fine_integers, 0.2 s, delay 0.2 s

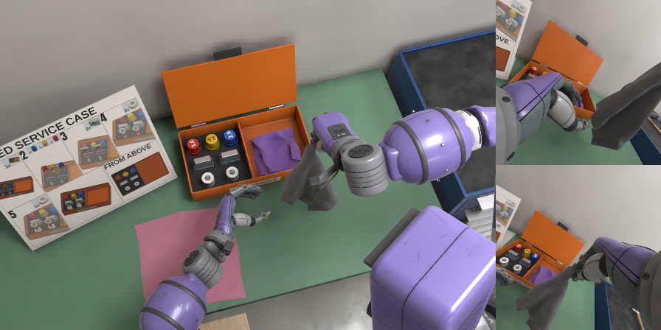R 463 -38 350, 20 -3 -98, 97 -13 20, 0, tips 14 42 126, 25 50 126, 7 52 126, -10 43 56. L 459 94 158, 4 -93 -37, -100 -4 0, 40, tips 15 -19 124, 21 -75 125, 4 -74 125, -12 -75 121. Base. Camera 69 255 1300, 39 -13 -91, -38 -93 -3
46272,-3839,35023,22465,19651,1971,0,1404,4238,12565,2510,5003,12566,689,5192,12556,-1035,4285,5563,45898,9368,15824,15184,-14643,10289,4036,1504,-1914,12429,2098,-7464,12542,414,-7437,12526,-1245,-7488,12128,0,0,0

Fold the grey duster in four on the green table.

46277,-3851,35022,22465,19646,1966,0,1677,6363,11799,2145,4063,12215,589,4351,12168,-1032,4268,5580,45726,10475,15839,15169,-14646,10275,4013,1512,-1870,12402,2078,-7514,12522,374,-7430,12480,-1242,-7493,12124,14,-20,2
